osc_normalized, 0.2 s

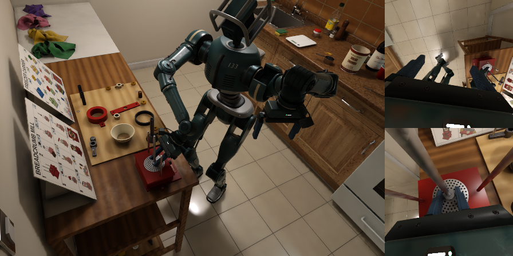R 603 58 92, 67 -24 -70, -34 -94 0, 30. L 438 432 433, 0 1 -100, 72 -69 0, 110. Base. Camera 1060 568 989, -57 -42 -71, -67 74 10

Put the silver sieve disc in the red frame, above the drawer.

[-0.001, -0.001, 0.003, 0.000, 0.000, 0.000, 0.38, 0.000, 0.000, 0.000, 0.000, 0.000, 0.000, -1.00, 0.000, 0.000, 0.000]
